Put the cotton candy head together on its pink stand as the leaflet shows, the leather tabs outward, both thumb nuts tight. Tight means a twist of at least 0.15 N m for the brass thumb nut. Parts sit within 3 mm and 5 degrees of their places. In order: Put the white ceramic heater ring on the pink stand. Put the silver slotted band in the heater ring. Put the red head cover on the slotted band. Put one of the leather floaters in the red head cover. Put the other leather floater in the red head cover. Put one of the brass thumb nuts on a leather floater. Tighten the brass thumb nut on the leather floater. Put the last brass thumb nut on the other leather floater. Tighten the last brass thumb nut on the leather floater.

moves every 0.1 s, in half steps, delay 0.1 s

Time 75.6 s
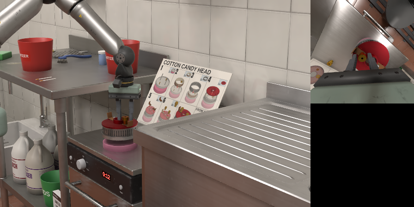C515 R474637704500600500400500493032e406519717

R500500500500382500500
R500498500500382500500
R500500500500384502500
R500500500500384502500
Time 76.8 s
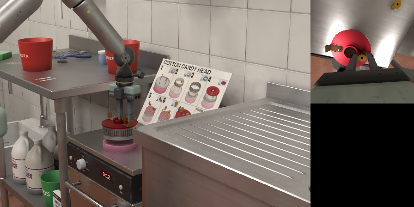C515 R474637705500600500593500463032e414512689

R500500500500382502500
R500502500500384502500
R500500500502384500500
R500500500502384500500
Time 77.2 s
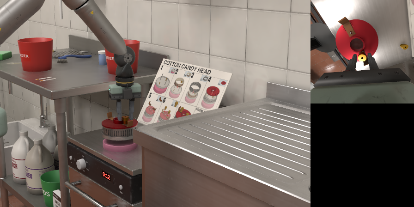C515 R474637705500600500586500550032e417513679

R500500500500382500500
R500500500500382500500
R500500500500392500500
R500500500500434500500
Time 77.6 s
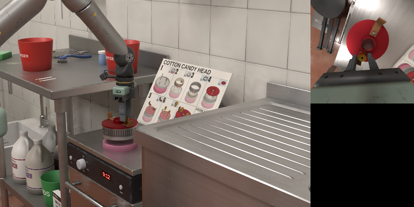C515 R474637704500600499517501599032e420515670

R500500500502478500500
hold
R500500500500500500500
R500500502500500500479
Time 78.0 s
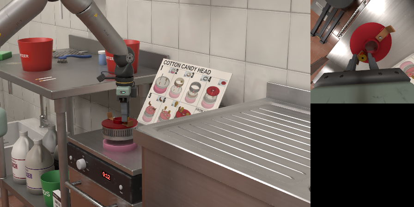C515 R474637704500600500507500600032e420515668

hold
hold
hold
R500500500500508500500
R500500500500550500500e494492526
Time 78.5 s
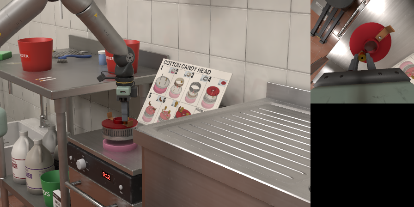C515 R474637705500600500507500600023e420515669

R500500500500596500500
R500500500498614500500
R500500500498616500500
R500500500498618500500
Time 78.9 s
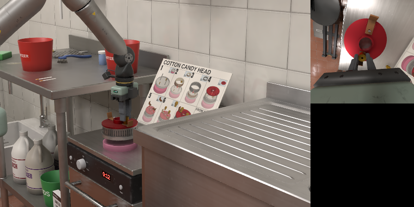C515 R474637705500600500570500571023e418513678

R500500500500618500500
R500500500500616500500
R500500500500616502500
R500500500500618502500
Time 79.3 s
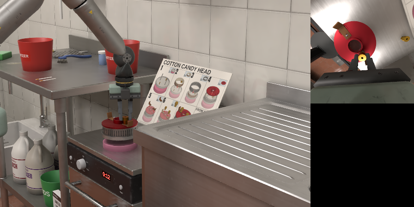C515 R474637705500600500599500490022e415512687

R500500500498618500500
R500500500498616500500
R500500500500616500500
R500500500500618500500
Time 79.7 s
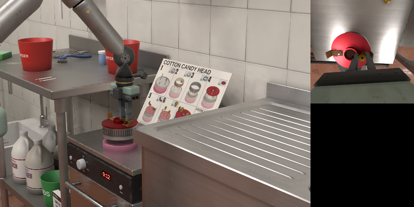C515 R474637705500600500554500416022e412513696

R500500500500618500500
R500500500500618500500
R500500500500616500500e487514550
R500500500500616500500
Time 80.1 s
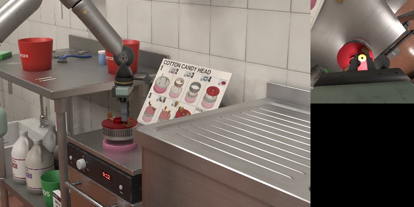C515 R474637705500600500467500406022e410515706

R500500500500618500500
R500500500500618500500
R500500500498618500500
R500500500498618500500
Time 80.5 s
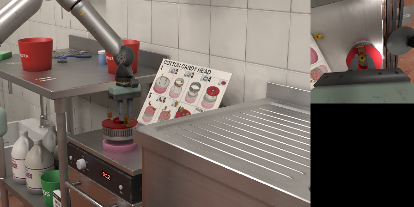C515 R474637705500600500406500467022e407519715

R500500500500618500500
R500500500500618500500
R500500500500610500500
R500500500500568500500
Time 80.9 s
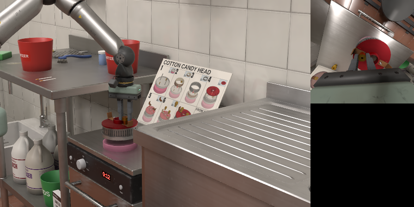C515 R474637705500600500415500552023e405524723

R500500500500524500500
hold
hold
R500500498500502500510
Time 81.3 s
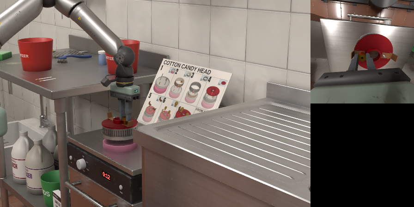C515 R474637705500600500426500568023e404524724

R500500498500502500509
hold
hold
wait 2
R500474500500490500500
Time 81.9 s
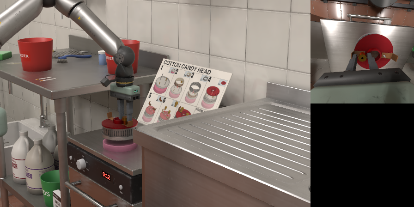C515 R474637704500600500427500568032e404524724

R502452502500476500500
R513456505500456500500
R530478508498436500500
R543498509500426500500e527512482
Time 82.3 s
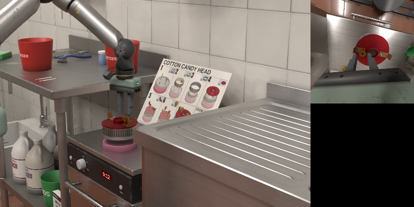C515 R476630705500600500412500548032e404520721

R550512511500424500500
R552518513500424500500
R552518513500424500500
R552516513500424500500
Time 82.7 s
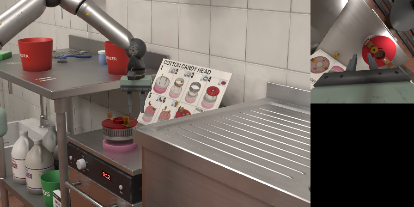C515 R487632708500600500400500491032e412526716

R552518513500424500508
R552518511502426500500
R552518511502426500500
R550516513500424500500
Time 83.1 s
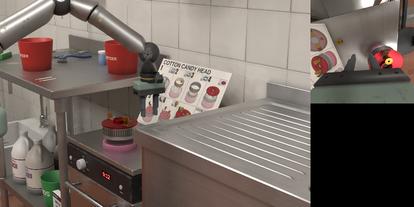C515 R498636710500600500421500438040e421534710

R550516513500424500500
R550516511502424500500
R550518511502424500500
R550518513502424498500
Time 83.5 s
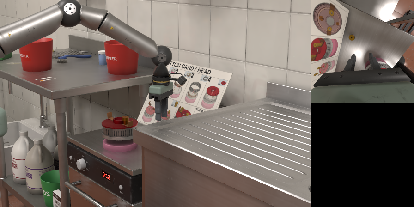C515 R510640713499600500469500405040e429545704

R550518513500426498500
R545520510500430500500
R539526508500434500500
R524536505502448500500
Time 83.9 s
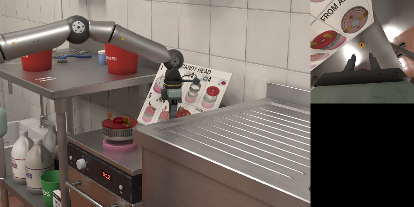C515 R520644715499600500524500403040e436561699

R511540504502464500500
R504526501500480498500
hold
hold
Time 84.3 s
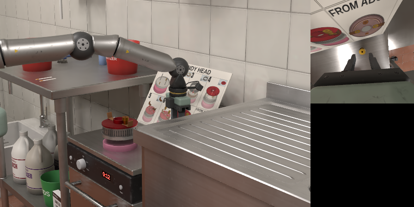C515 R522650716500600500546500411040e437567698

hold
hold
hold
hold
R500524500
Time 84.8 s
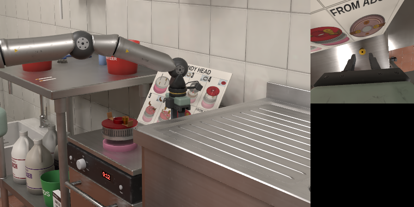C515 R522650716500600500546500411040e437567698

R500548500
R500554500
R500542500
R500526500
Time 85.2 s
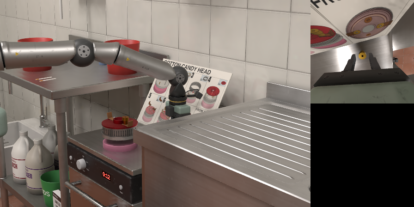C515 R522660716500600500546500411040e438575697

hold
hold
hold
R500500500500500500472
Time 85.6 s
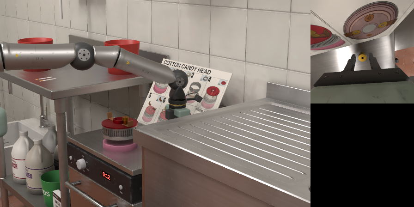C515 R522661716500600500546500411040e438577697

hold
hold
hold
R500496500500498500500
R500474500500490500500
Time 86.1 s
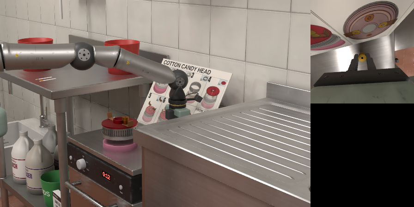C515 R522661716500600500546500411023e438576697

R496450499500476500500
R476440501500450500500
R451444503500426500500e476376522
R431452505500414500500
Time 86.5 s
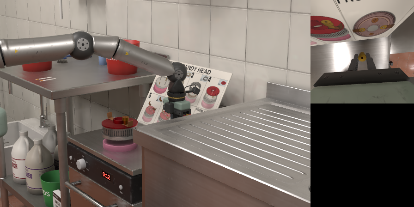C515 R519651716500600500569500428023e435557699

R421458503498408502500
R417462504498404502500
R415462505500404502500
R416462502500404500500
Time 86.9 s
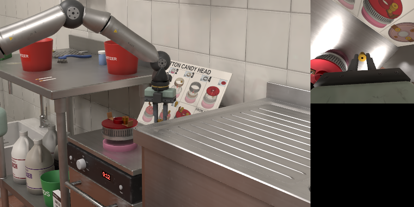C515 R502642717500600500600500490023e426532698

R419462504500404500500
R421464505498406502500
R423466503498406502500
R423466505500404500500
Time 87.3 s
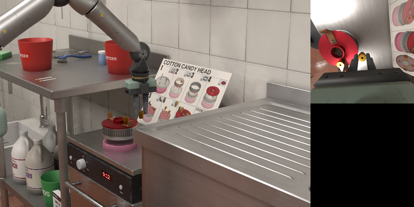C515 R484634718500600500580500559023e417516691

R425464504500406500500
R427466504500410502500
R433472503500414502500
R451488503500432500500
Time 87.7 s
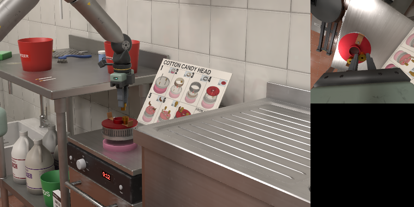C515 R467627719500600500522500598023e409506684

R472508502500456500500
R490512500500478502500
R498504500500492502500
hold
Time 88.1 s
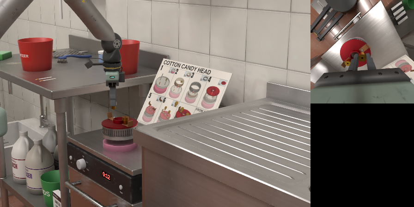C515 R462627720500600500493500600023e409505682

hold
hold
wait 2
R502518500
R504532499
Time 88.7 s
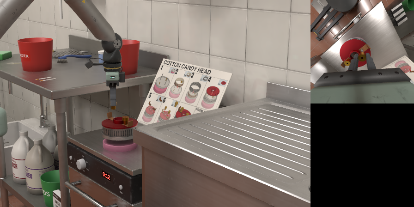C515 R462629720500600500492500600023e410506682

R504532499
R502524500
R500520500
R500516500
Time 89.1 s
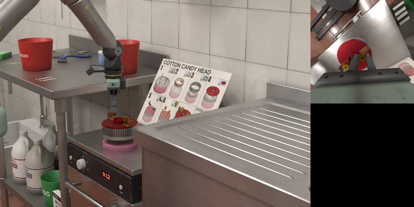C515 R462635720499600500493500600023e413509683

R500510500e500504510
hold
hold
hold
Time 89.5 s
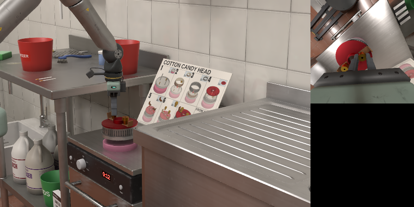C515 R462636720500600501493499600023e413510685

hold
R500500498500550500500
R500502498500600500500
R500502498498618500500
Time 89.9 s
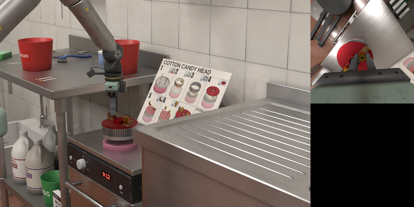C515 R462636720500600501529499596023e412509688

R500502498498618500500
R500502500498618500500
R500502500498618500500
R500502500500616500500
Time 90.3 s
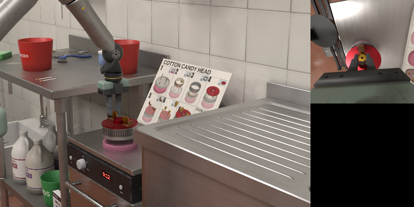C515 R462636720500600500593500536023e408509696

R500502500500616500500e482504547
R500502500498618500500
R502502500498618500500
R502502500500616500500
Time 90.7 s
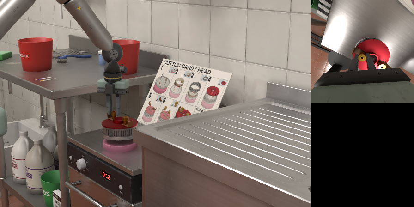C515 R462636720500600500586500449023e404510706

R502502500500616500500
R502502500500618500500
R502502500500618500500
R502502500500618500500e481518545
